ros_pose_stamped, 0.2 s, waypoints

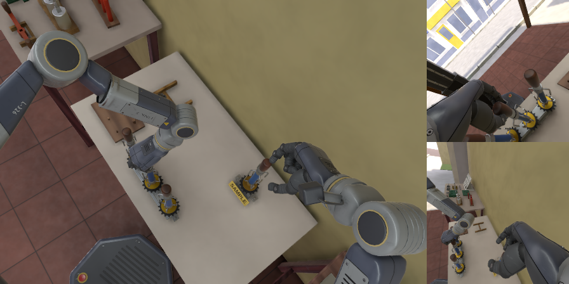R 475 -212 1391, -21 37 -90, 87 49 0, 24, tips 15 20 124, 15 74 125, 7 43 74, -10 40 66, -22 39 60. L 411 97 1059, 0 0 -100, 86 -51 0, 22, tips 15 -27 124, 24 -64 126, 6 -65 125, -11 -43 56, -22 -42 51. Base. Camera 232 -172 1946, 37 15 -92, 59 -80 10
right_pose: {position: {x: 0.4754, y: -0.2124, z: 1.3912}, orientation: {x: -0.492, y: -0.842, z: -0.112, w: 0.190}}
right_gripper: {position: 0.0235}
right_thumb: {thumb_x: 0.0146, thumb_y: 0.0199, thumb_z: 0.1242}
right_index: {index_x: 0.0152, index_y: 0.0739, index_z: 0.1251}
right_middle: {middle_x: 0.0066, middle_y: 0.0430, middle_z: 0.0736}
right_ring: {ring_x: -0.0098, ring_y: 0.0401, ring_z: 0.0657}
right_little: {little_x: -0.0217, little_y: 0.0394, little_z: 0.0596}
left_pose: {position: {x: 0.4111, y: 0.0966, z: 1.0591}, orientation: {x: 0.868, y: 0.496, z: -0.001, w: 0.001}}
left_gripper: {position: 0.0224}
left_thumb: {thumb_x: 0.0148, thumb_y: -0.0269, thumb_z: 0.1242}
left_index: {index_x: 0.0240, index_y: -0.0640, index_z: 0.1257}
left_middle: {middle_x: 0.0065, middle_y: -0.0646, middle_z: 0.1248}
left_ring: {ring_x: -0.0105, ring_y: -0.0429, ring_z: 0.0558}
left_little: {little_x: -0.0221, little_y: -0.0417, little_z: 0.0507}
base: {forward: 0.0000, left: 0.0000, turn_left: 0.000}

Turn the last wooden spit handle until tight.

right_pose: {position: {x: 0.4757, y: -0.2122, z: 1.3913}, orientation: {x: -0.493, y: -0.842, z: -0.111, w: 0.190}}
right_gripper: {position: 0.0237}
right_thumb: {thumb_x: 0.0148, thumb_y: 0.0199, thumb_z: 0.1242}
right_index: {index_x: 0.0151, index_y: 0.0729, index_z: 0.1251}
right_middle: {middle_x: 0.0062, middle_y: 0.0435, middle_z: 0.0734}
right_ring: {ring_x: -0.0098, ring_y: 0.0401, ring_z: 0.0656}
right_little: {little_x: -0.0212, little_y: 0.0393, little_z: 0.0589}
left_pose: {position: {x: 0.4107, y: 0.0967, z: 1.0595}, orientation: {x: 0.868, y: 0.497, z: -0.001, w: 0.000}}
left_gripper: {position: 0.0076}
left_thumb: {thumb_x: 0.0146, thumb_y: -0.0438, thumb_z: 0.1193}
left_index: {index_x: 0.0224, index_y: -0.0549, index_z: 0.1226}
left_middle: {middle_x: 0.0063, middle_y: -0.0573, middle_z: 0.1220}
left_ring: {ring_x: -0.0107, ring_y: -0.0432, ring_z: 0.0556}
left_little: {little_x: -0.0215, little_y: -0.0413, little_z: 0.0510}
base: {forward: 0.0000, left: -0.0003, turn_left: 0.000}
